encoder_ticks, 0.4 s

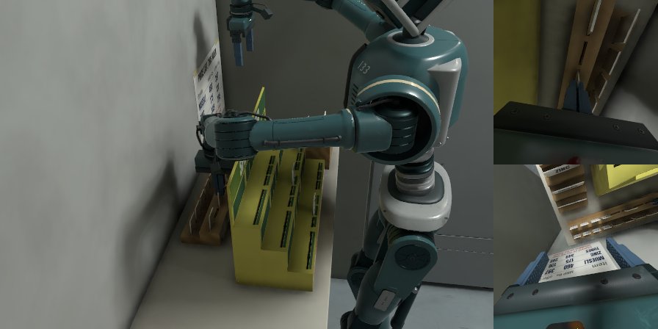R joints 109 46 -93 86 103 -102 41, 499 -261 347, -1 0 -100, 0 100 0, 110. L joints 91 21 -114 85 93 -66 -21, 488 87 83, 0 0 -100, 100 9 0, 2. Torso joints 490. Base. Camera 68 1135 922, 25 -79 -56, -96 -27 -6
3288,2574,995,3029,3218,886,2515,110,3083,2287,746,3017,3105,1298,1805,2,490,0,0,2048

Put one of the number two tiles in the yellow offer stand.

3288,2575,995,3030,3219,886,2516,110,3092,2291,752,3025,3109,1289,1807,0,490,0,0,2048
